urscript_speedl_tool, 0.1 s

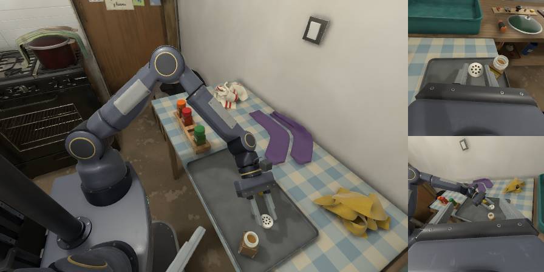R 41 287 50, 47 28 84, 81 24 -53, 110. L 182 537 215, 28 53 -80, -94 0 -33, 36. Base. Camera 1453, 1 70 71, 100 -1 0

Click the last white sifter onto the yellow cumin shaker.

speedl(in_tool([0.000, 0.000, 0.000, 0.00, 0.00, 0.00]), a=5) # right
rq_move(0) # right
speedl(in_tool([0.037, 0.143, -0.117, -0.26, 0.24, 0.19]), a=5) # left
rq_move(195) # left
set_base([0.000, 0.000, 0.00])
